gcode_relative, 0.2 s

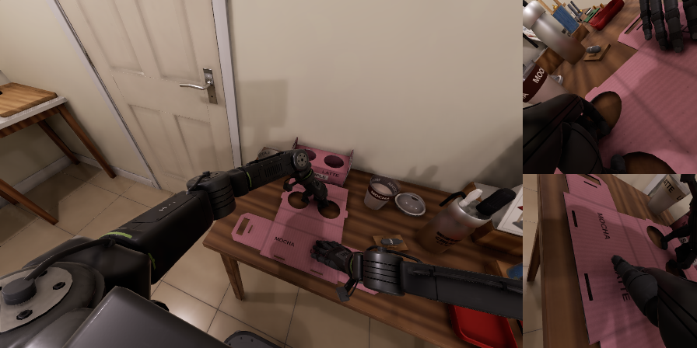R 382 -80 5, -12 -11 -99, 73 66 -16, 25, tips 47 87 62, 22 119 83, 3 131 83, -14 121 82, -34 104 70. L 594 17 5, 2 0 -100, 0 100 0, 17, tips 14 -18 91, 15 -58 92, 5 -37 55, -9 -35 49, -18 -34 44. Base. Head 22 45. Camera 129 30 598, 65 27 -71, 38 -93 0

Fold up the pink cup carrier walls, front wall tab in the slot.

T1 G91 G1 X0.0 Y0.0 Z0.0 A0.0 B0.0 C0.0 S23.7
T1 M100 (index) 0.8 -1.0 0.8
T1 M100 (middle) 0.9 1.3 -0.8
T2 G91 G1 X-2.9 Y0.5 Z16.5 A0.0 B-6.2 C0.0 S1.7
T2 M100 (thumb) -0.9 3.2 1.4
T2 M100 (index) -0.9 -3.6 1.4
T2 M100 (middle) 0.0 -0.2 -1.4
T2 M100 (ring) 0.9 -0.1 -1.5
T2 M100 (little) -0.7 -1.0 -1.3
